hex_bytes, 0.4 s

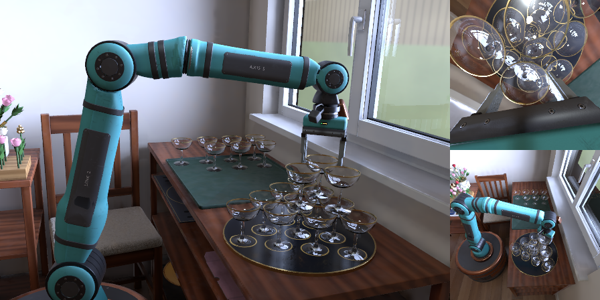R 273 315 1132, 0 100 0, -95 0 33, 86. Base. Camera 1295, 1 25 97, 100 -3 0

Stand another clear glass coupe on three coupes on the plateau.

800802837800800800144800800800
